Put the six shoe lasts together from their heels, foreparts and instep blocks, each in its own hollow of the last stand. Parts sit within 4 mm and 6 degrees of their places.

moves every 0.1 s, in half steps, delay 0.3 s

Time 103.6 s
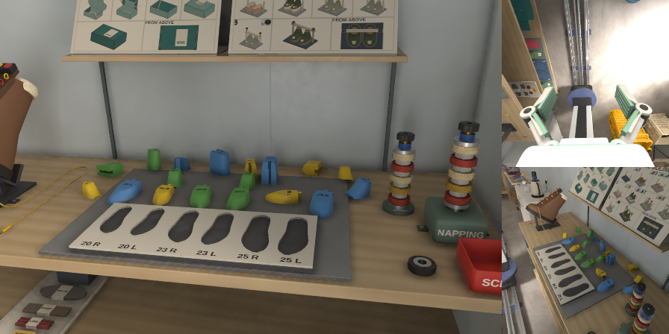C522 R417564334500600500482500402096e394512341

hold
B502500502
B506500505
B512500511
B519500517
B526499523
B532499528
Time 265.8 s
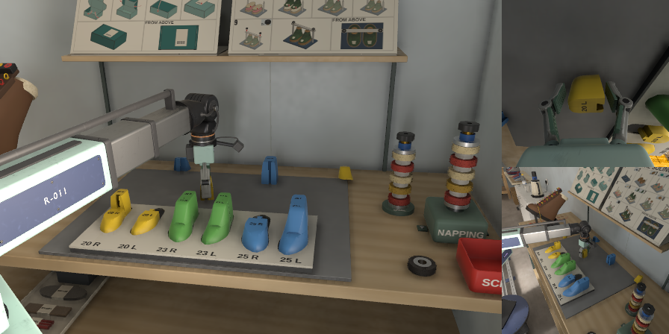C522 R467626528500600500509500400069e456570505

R500476500500490500500
R500452500500478500500
R500428497500454500500
R500422497500434500500
R501430494500414500500
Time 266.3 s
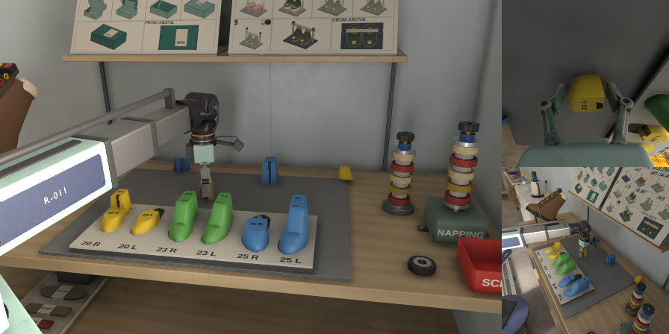C522 R467624528500600500511500401069e456569505

R499444496500404500488
R501464494500398500500
R499480496500396500500
R501494494500394500500
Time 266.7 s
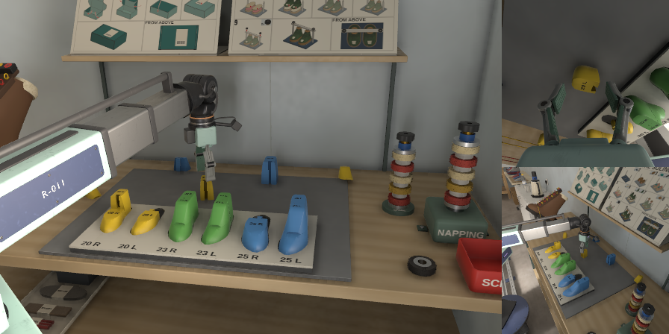C522 R467612527500600500546500411069e456559505

R499502496500394500500
R500508497500398500500
R500512497500406500500
R500512497500426500500
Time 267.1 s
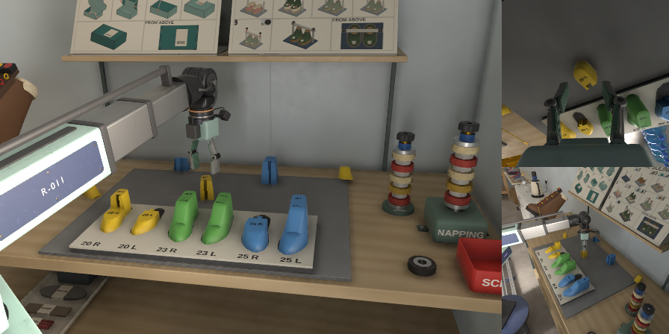C522 R467609526500600500587500451057e456555504

R500512497500446500500
hold
R500504500500486500500
hold
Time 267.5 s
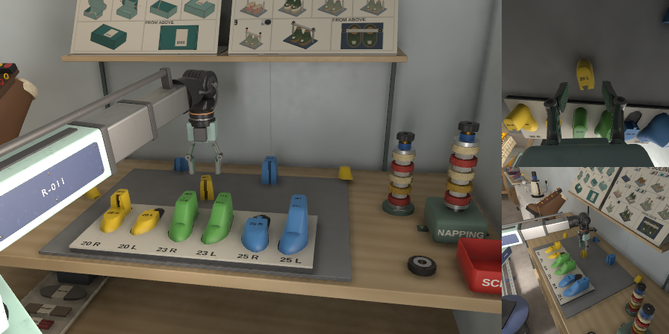C522 R467611526500600500600500499057e457557503

R500500500
hold
hold
hold
R500514500
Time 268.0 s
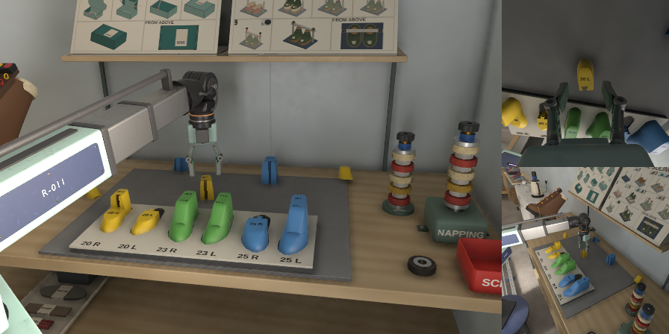C522 R467612526500600500600500508057e457558503

R500530500500498500500
R500546500
R500554500
R500554500
R500552500
R500542500
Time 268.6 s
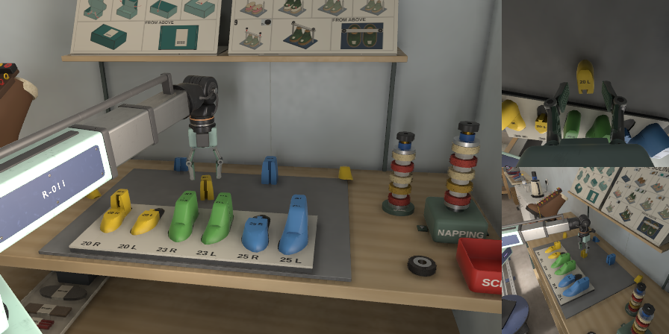C522 R467615526500600500600500509057e457561503

R500532500
R500518500
hold
hold
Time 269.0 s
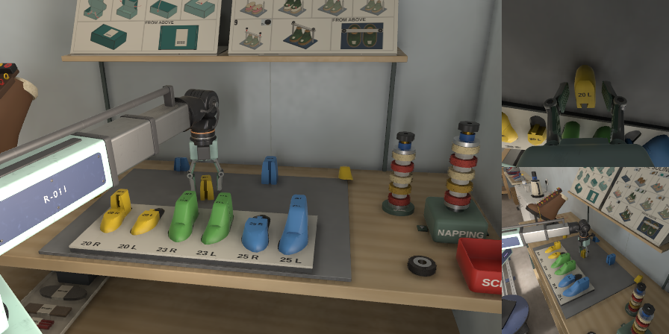C522 R467624526500600500600500509057e457568503

R500502500500500500467
hold
hold
hold
